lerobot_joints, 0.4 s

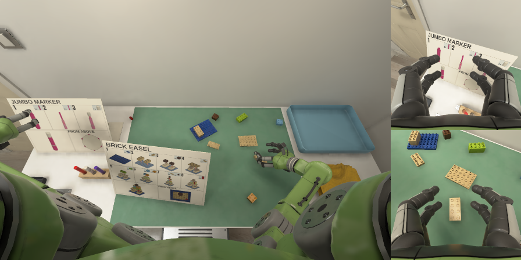R joints 50 -31 56 55 76 -93 23, 431 -330 81, 61 41 -68, 55 -83 0, 62, tips 18 -39 147, 18 38 147, -18 39 146, -18 -38 146. L joints 65 -27 88 49 62 -83 68, 435 621 356, 77 28 -57, 34 -94 0, 62, tips 18 39 147, 18 -39 147, -18 -39 147, -18 39 147. Torso joints 805. Base. Head 0 60. Camera 98 1 873, 50 0 -87, 0 -100 0
{"right_j1.pos": 50.1, "right_j2.pos": -31.5, "right_j3.pos": 55.6, "right_j4.pos": 54.5, "right_j5.pos": 76.2, "right_j6.pos": -92.7, "right_j7.pos": 23.3, "right_grip.pos": 49, "right_thumb_x.pos": 18.0, "right_thumb_y.pos": -39.1, "right_thumb_z.pos": 147.0, "right_index_x.pos": 18.4, "right_index_y.pos": 38.4, "right_index_z.pos": 146.6, "right_middle_x.pos": -18.4, "right_middle_y.pos": 39.0, "right_middle_z.pos": 146.4, "right_ring_x.pos": -18.4, "right_ring_y.pos": -38.2, "right_ring_z.pos": 146.2, "left_j1.pos": 65.4, "left_j2.pos": -26.7, "left_j3.pos": 87.8, "left_j4.pos": 49.3, "left_j5.pos": 62.3, "left_j6.pos": -83.1, "left_j7.pos": 68.5, "left_grip.pos": 49, "left_thumb_x.pos": 18.4, "left_thumb_y.pos": 39.1, "left_thumb_z.pos": 146.9, "left_index_x.pos": 18.4, "left_index_y.pos": -38.6, "left_index_z.pos": 146.9, "left_middle_x.pos": -18.4, "left_middle_y.pos": -38.6, "left_middle_z.pos": 146.9, "left_ring_x.pos": -18.4, "left_ring_y.pos": 38.6, "left_ring_z.pos": 146.9, "t1.pos": 804.7, "forward.pos": 0.0, "left.pos": 0.0, "turn_left.pos": 0.0, "pan.pos": 0.1, "tilt.pos": 60.0}

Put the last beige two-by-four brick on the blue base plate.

{"right_j1.pos": 50.6, "right_j2.pos": -29.1, "right_j3.pos": 52.8, "right_j4.pos": 52.2, "right_j5.pos": 76.9, "right_j6.pos": -91.6, "right_j7.pos": 20.1, "right_grip.pos": 49, "right_thumb_x.pos": 18.0, "right_thumb_y.pos": -39.3, "right_thumb_z.pos": 147.0, "right_index_x.pos": 18.4, "right_index_y.pos": 38.6, "right_index_z.pos": 146.7, "right_middle_x.pos": -18.4, "right_middle_y.pos": 39.3, "right_middle_z.pos": 146.4, "right_ring_x.pos": -18.4, "right_ring_y.pos": -38.5, "right_ring_z.pos": 146.3, "left_j1.pos": 65.4, "left_j2.pos": -26.7, "left_j3.pos": 87.8, "left_j4.pos": 49.3, "left_j5.pos": 62.3, "left_j6.pos": -83.1, "left_j7.pos": 68.4, "left_grip.pos": 49, "left_thumb_x.pos": 18.4, "left_thumb_y.pos": 39.6, "left_thumb_z.pos": 146.5, "left_index_x.pos": 18.4, "left_index_y.pos": -38.8, "left_index_z.pos": 146.9, "left_middle_x.pos": -18.4, "left_middle_y.pos": -38.8, "left_middle_z.pos": 146.9, "left_ring_x.pos": -18.4, "left_ring_y.pos": 38.8, "left_ring_z.pos": 146.9, "t1.pos": 804.7, "forward.pos": -0.1, "left.pos": 0.0, "turn_left.pos": 0.0, "pan.pos": 0.1, "tilt.pos": 60.0}
